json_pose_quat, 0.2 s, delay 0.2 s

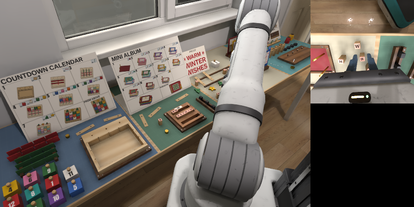R -21 -628 772, 0 -1 -100, 59 81 0, 30. Base. Camera 133 238 1416, 21 -73 -65, -97 -26 -3
{"arm": {"position": [-0.021, -0.628, 0.772], "rotation": [0.002, 0.311, 0.950, -0.002], "gripper": 0.030}, "base": [0.000, 0.000, 0.000]}

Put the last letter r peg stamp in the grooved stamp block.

{"arm": {"gripper": 0.008}}
